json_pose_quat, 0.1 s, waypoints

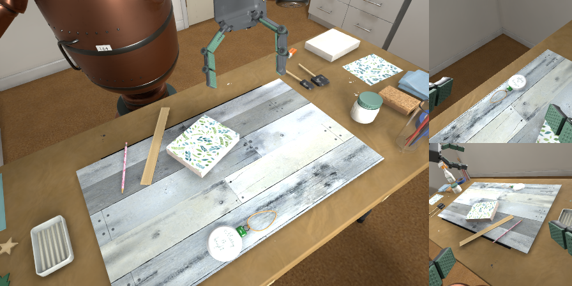R 511 -74 300, -2 88 -48, 99 -4 -11, 138. L 417 522 298, 77 20 -60, -4 -93 -37, 137. Camera 846 586 626, -61 -19 -77, -24 97 -6
{"right": {"position": [0.511, -0.074, 0.300], "rotation": [0.387, -0.641, -0.573, -0.333], "gripper": 0.138}, "left": {"position": [0.417, 0.522, 0.298], "rotation": [0.162, -0.890, 0.100, -0.415], "gripper": 0.137}}

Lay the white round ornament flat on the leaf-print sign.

{"right": {"rotation": [0.388, -0.641, -0.573, -0.333]}, "left": {"position": [0.490, 0.551, 0.221], "rotation": [0.070, -0.896, 0.166, -0.405], "gripper": 0.113}}
